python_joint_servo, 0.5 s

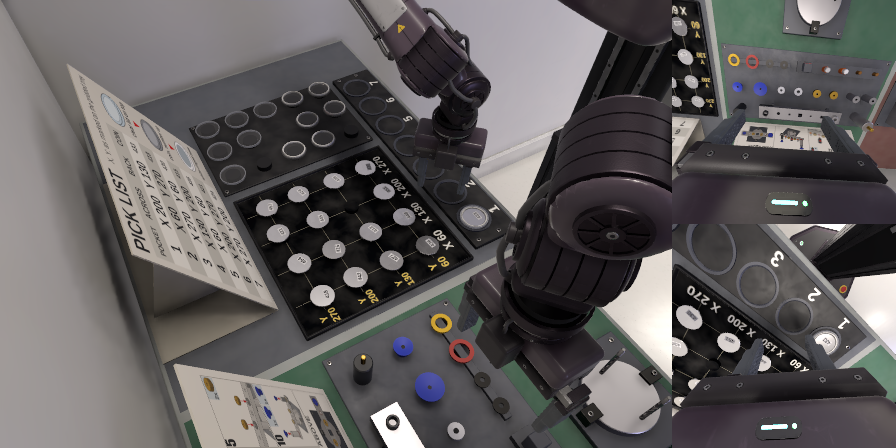R joints 52 30 -108 114 -67 -46 126, 208 -77 60, 0 0 -100, -71 71 0, 60. L joints 101 62 -117 113 -73 -2 140, 417 286 236, 0 0 -100, 0 100 0, 110. Torso joints 945. Base. Camera 658 396 742, -28 -55 -79, -88 47 -2
right.servo_j([0.902, 0.516, -1.892, 1.993, -1.176, -0.795, 2.199])
right.gripper.move(0.060)
left.servo_j([1.770, 1.084, -2.039, 1.974, -1.266, -0.026, 2.435])
left.gripper.move(0.110)
torso.move(0.945)
base.move(0.000, 0.000, 0.000)

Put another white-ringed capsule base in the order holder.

right.servo_j([1.019, 0.905, -1.933, 2.044, -0.950, -0.648, 1.779])
left.servo_j([1.771, 1.086, -2.039, 1.974, -1.266, -0.027, 2.433])
